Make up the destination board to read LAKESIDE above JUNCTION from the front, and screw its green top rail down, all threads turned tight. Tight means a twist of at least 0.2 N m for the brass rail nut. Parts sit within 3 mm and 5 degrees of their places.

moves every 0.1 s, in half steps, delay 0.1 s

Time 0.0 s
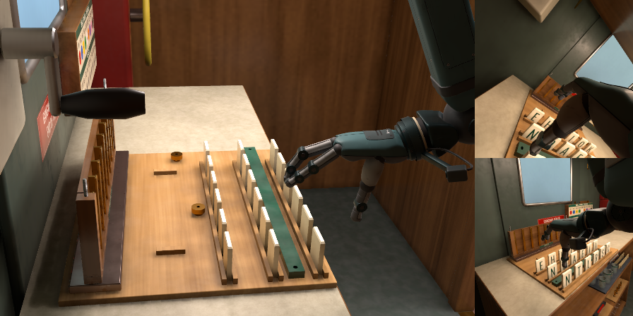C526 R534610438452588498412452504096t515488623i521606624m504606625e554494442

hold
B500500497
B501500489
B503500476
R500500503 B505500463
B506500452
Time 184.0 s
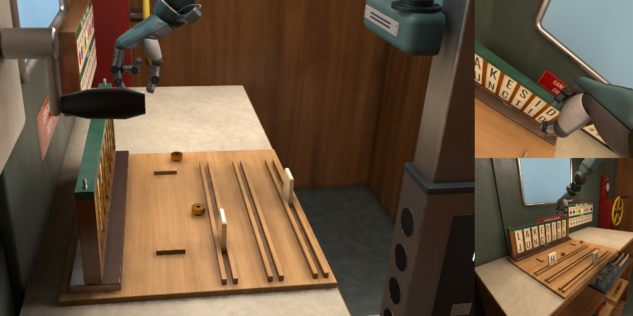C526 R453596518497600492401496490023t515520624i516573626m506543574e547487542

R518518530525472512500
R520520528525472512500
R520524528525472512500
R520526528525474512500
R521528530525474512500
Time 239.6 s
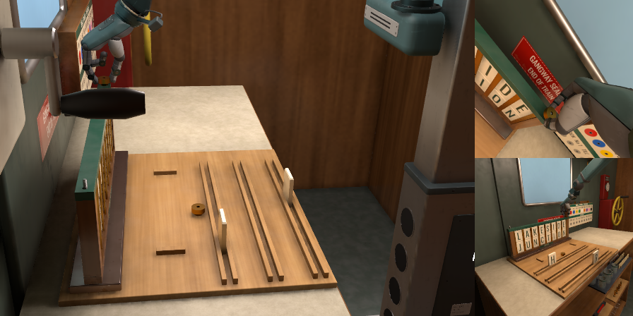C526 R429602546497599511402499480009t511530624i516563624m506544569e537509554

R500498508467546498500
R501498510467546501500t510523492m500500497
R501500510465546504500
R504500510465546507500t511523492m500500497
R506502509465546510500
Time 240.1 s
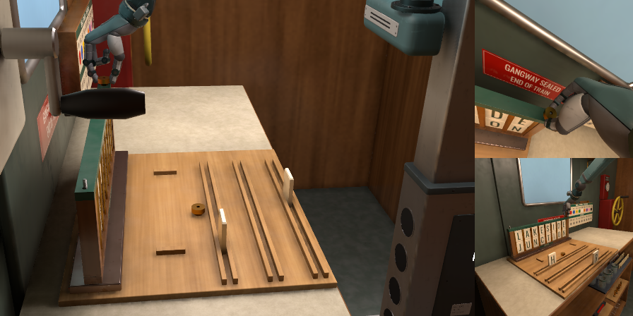C526 R429601547496598482402500521009t510530624i516563625m506544565e538508555

R506502509465544512500
R506502509467540515500t512522493m500501499
R504502507477526511500
Rt513522493
hold
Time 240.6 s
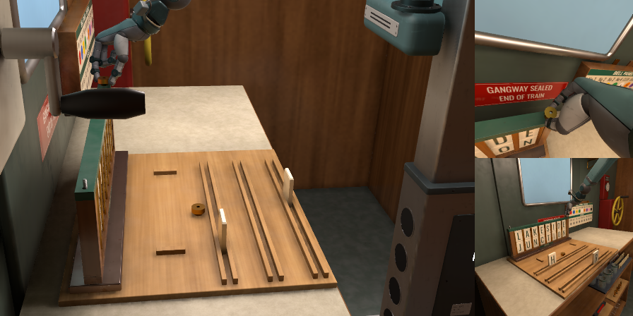C526 R430601547478590462413500549009t509531624i516564625m506545563e539503557

Rt514522492
Rt511517495i501485495
Rt504506499i500495499
Rt500499500i500501500
Rt500497500i500503500
Rt501495500i501505500
Rt504492500i500506500m500499505
Rt505493501i499504500m500499506
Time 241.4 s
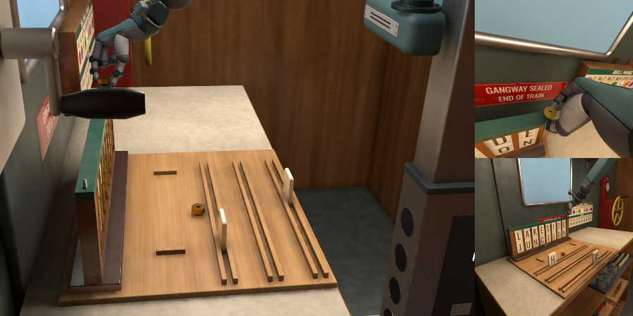C526 R430602547478590462413500550015t509526624i516569625m506545563e539503557

Rt504497501i499501500m500500506
R500498500504494499500t503500500m500500506
R497498497528468489500t502501500m500500506
R493496493554436481500m500499504
R493496490568416484500m500500502
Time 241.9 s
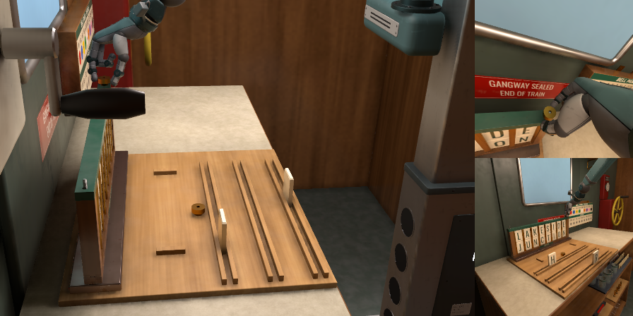C526 R430601547487595471407499536020t515522624i515572625m506543573e539504557

R496498487569410491500m500500501
R503500486568408504500
R507500487568410515500t500505500i500495500
R510504490569414528500
R511504492566424536500i500495500
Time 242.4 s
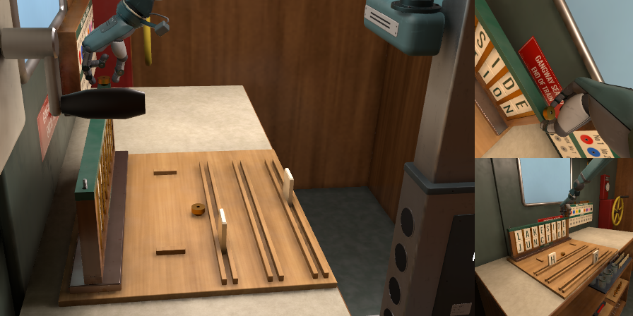C526 R429601547487596526409499458017t515524624i515569625m506543574e538508553

R509504494544452527500t500504500i500495500
R504500499515484510500t500504500i500495500
R497498503489512491500i500497500
R496496504472528480500t500503499i500495499
R494496506466538477500t501511497i502487496m500500498
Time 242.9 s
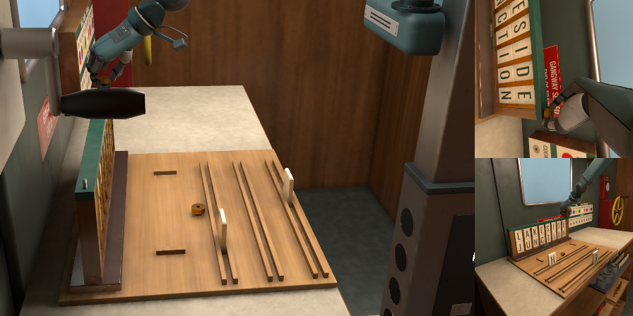C526 R430602546469587539421499439011t515528625i515565626m506543574e539503551

R494496506466542480500t502519494i503480493m500500497
R496498507466542483500t503521493i504479492m500500497
R497498508466544486500t504522492i503479492m500500497
R497498508466546491500t506522493m500500497
R498498510466546494500m500500497
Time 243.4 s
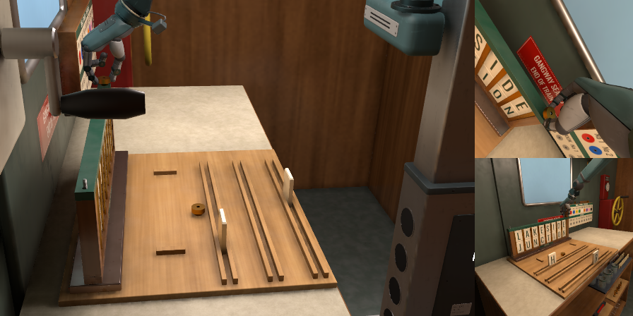C526 R429601546495598517404500472009t511529624i517563625m506543570e537509553

R501498510468546495500t509523493m500500497
R503498506466546497500
R503498506467546501500t509521493m500500497
R503500506466546505500
R504500504466546508500t512521493m500500497
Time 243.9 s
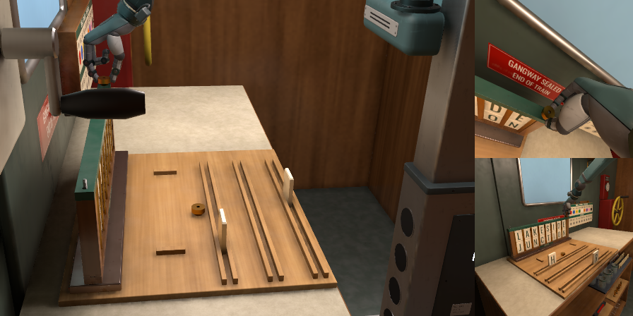C526 R429601548498599488401500513007t509531623i516562625m507544566e537509556

R506500503465544510500
R506502503465544512500t515520493m500501498
R506502497466538517500t508518494i503480493
R501500493479524513500
hold
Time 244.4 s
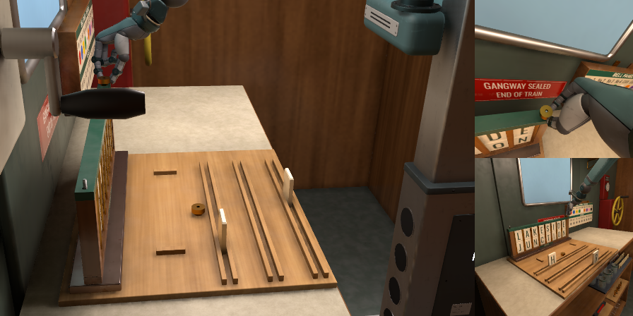C526 R430602549479590462413500549001t507537621i516560625m507544563e539503557

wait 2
Rt510514496i503482493m500501500
Rt509507499i502489496m500500502
R500498492t508495502i500501500m500499507
Rt507486503i499510501
R497500491t508485503i500511501m500499509
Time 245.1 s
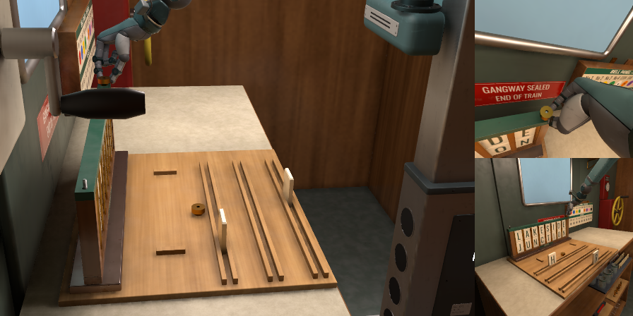C526 R430601549478590462413500550002t506536622i515562625m507544567e539503557

Rt511485502i500511500
R500502500500500500500t505493501i500504500m500499503
R501498504t502499500m500501501
R501498501504496499500t499502500
R496496496528468489500i500499500
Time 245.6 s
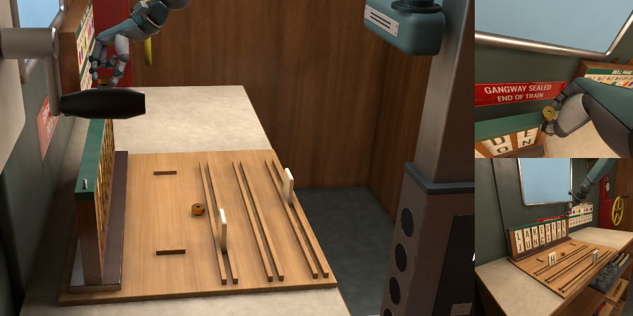C526 R430602548479590463413500549022t516521624i515572626m507543574e539504557

R493496490554436481500
R493496487568416484500
R497498483569408491500
R503500483568408504500
R506500486568410515500t500505500i500495500
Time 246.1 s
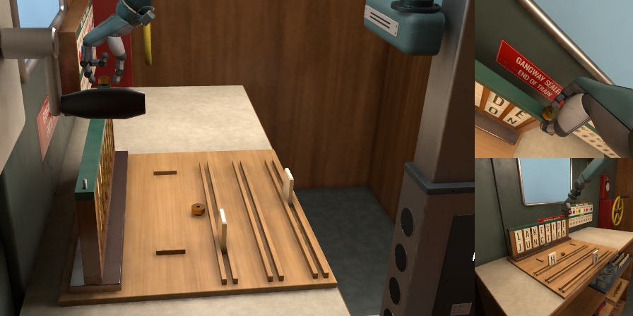C526 R429601547499600505401499489020t515522624i515572625m507544574e537509555

R510504490570414529500
R511504489566424536500i500495500
R510504493544452527500t500504500i500494500
R504500499515484510500t500504500i500495500
R497498503489512491500t500504500i500499500
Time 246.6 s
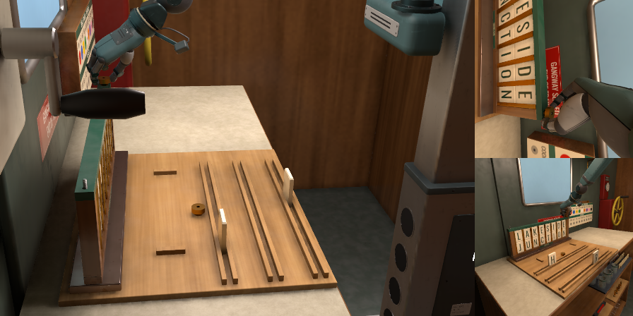C526 R430601546463583542425500434012t516528625i515565626m507544574e539503551

R494496506473528479500t500504499i501494498
R494496506466538477500t501512496i502486495m500500498
R494496506466542480500t501520493i503478492m500500497
R496498507465544484500t502522493i503478492
R496496507466544486500t504522493m500500497
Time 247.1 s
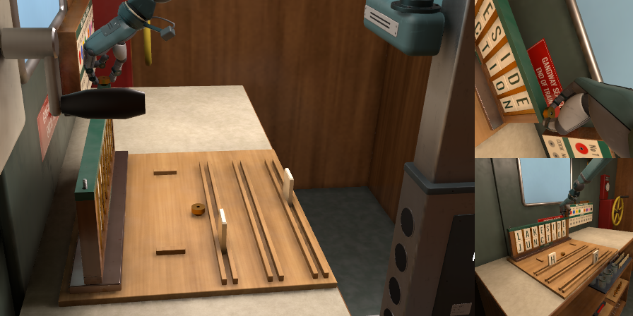C526 R429602546487595527410500457010t513529624i515563625m507544572e538507552

R497496508468544490500t507522493m500500497
R498498510468546493500t509522493m500500497
R500498511466548497500t510522493i503480493m500500497
R501498507466548500500
R503498506467546501500m500500497
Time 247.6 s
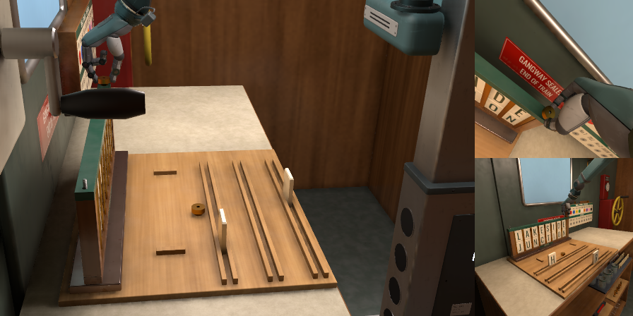C526 R429602547500600500400500497008t511530624i515562625m507544567e537510555

R504500504466546502500t511521493m500500497
R506500503465546507500
R507500501465544510500t514521493m500501497
R507502501466542514500
R506502500466538517500
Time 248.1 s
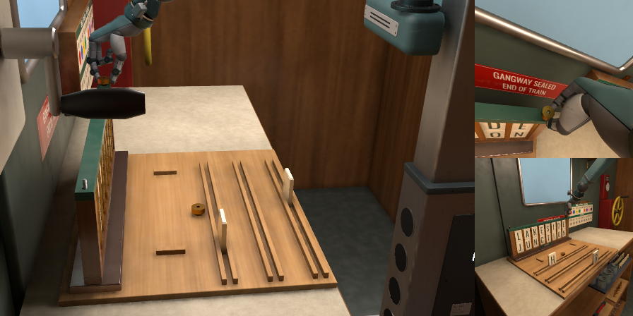C526 R430602549487594469408500540005t508533622i515561625m507545563e538505557

R501500496477526511500t515517494
hold
R497498491
Rt516517494
hold
R496498493t511513496i502486495
Rt504504499i501495499
Rt500499500i500501500
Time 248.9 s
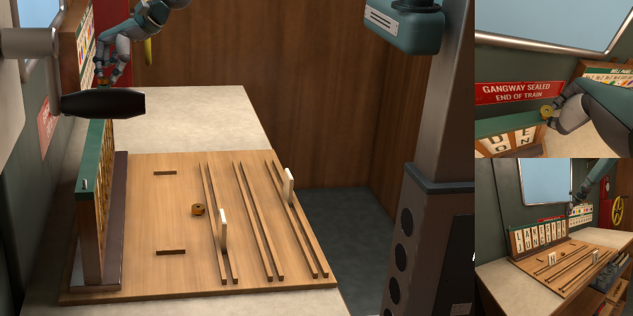C526 R430602549479590462413501550004t509534622i515561625m507545562e539503557

Rt500497500i500503500
Rt501496500i500505500
Rt505489501i500510500m500499505
Rt507487502i500511500m499499506
R501500501t507490502i500507500m499500506
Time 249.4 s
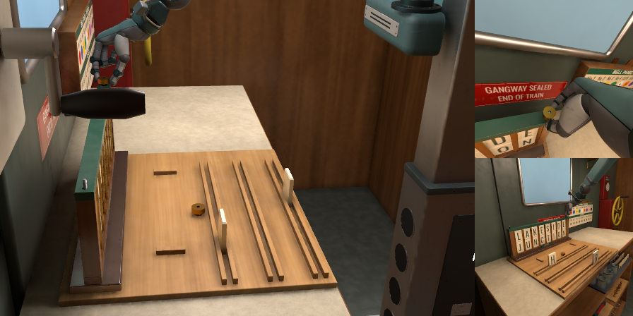C526 R430602547479590462413500550014t509527622i515568625m507545563e539504557

Rt504496501i500502500m499500506
Rt501500500m500500505
R500498500t500503500i500501500m500499505
R500498497t500507500i500496500m500499502
Rt500502500i500498500m500500501
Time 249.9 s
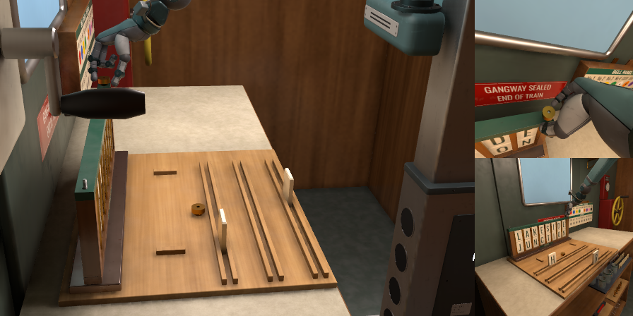C526 R430602548478590462413500550025t515520624i515575625m506544573e539504557

Rt501507499i501492499m500500499
R501498501t500498500i500499500m500500501
R501496501i500501500m500500501
R501490501
R506472500
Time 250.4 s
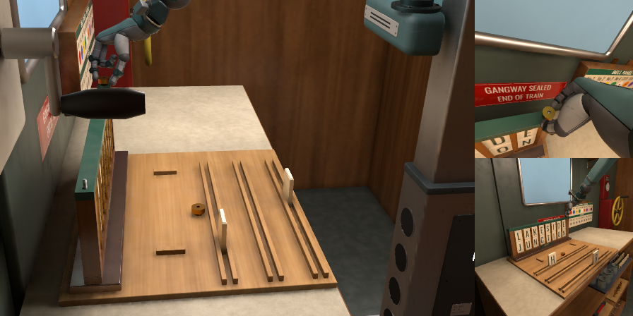C526 R430601548478590462413500550021t515522624i516572625m506543574e539503557

R516454502
R549460508500502500500
R582480515
R588500515506496500500
R571512509513488502500
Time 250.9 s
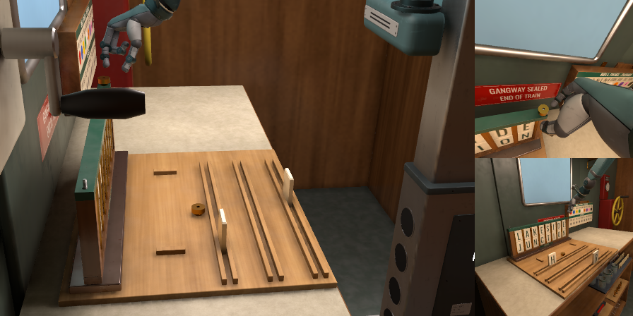C526 R439594549478590462414500550022t515521624i515573625m506543574e544491558

R544516505520480503500
R525514500525474503500
R518512499527472502500
R518514499528472503500
R518518499527472505500
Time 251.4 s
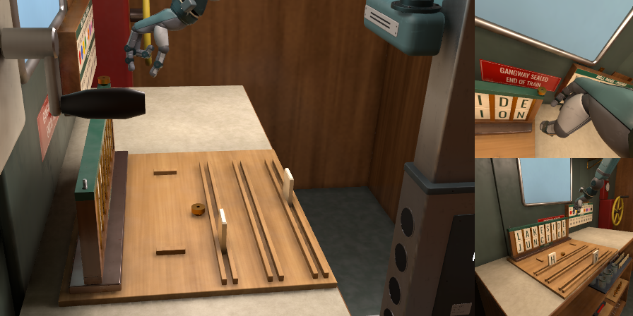C526 R450597551481595475406490534022t515521624i515573625m506543574e547485558

R521522499527472505500
R521522499527474505500
R521520499527474505500
R521520499528474503500
R523522500528474503500
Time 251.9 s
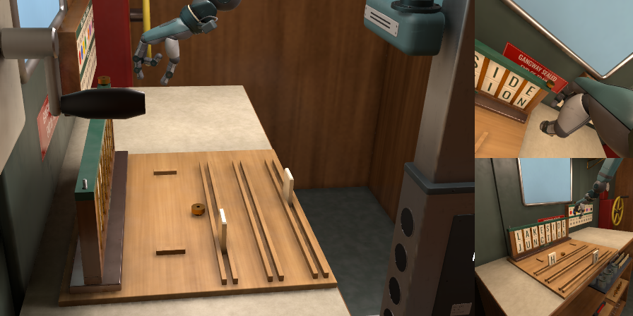C526 R456603552480598496402480504022t515521624i515573625m506543574e547486557

R523522500527476505500
R523522500527476505500
R521522499527476505500
R523522500527476505500
R523522500528476506500
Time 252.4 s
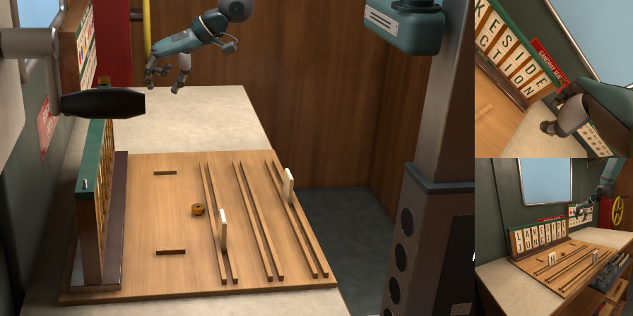C526 R461608553476596514404479480022t515521624i515573625m506543574e546487556

R523522500528476506500
R523524500527476505500
R523524500527478505500
R523522500527478505500
R523522500528478503500
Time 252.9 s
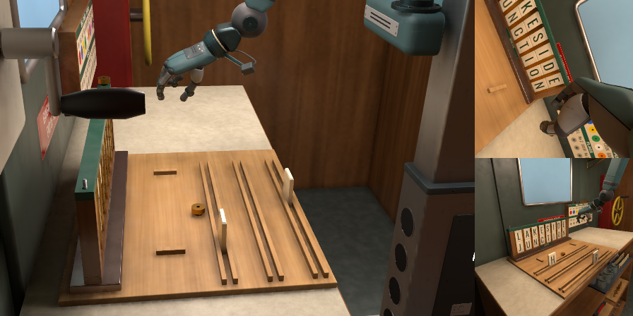C526 R467614554465588532413483453022t515521624i515573625m506543574e544491555

R523524500528478503500
R523524503527478505500
R523524503527478505500
R521522502527480505500
R518518502523482503500
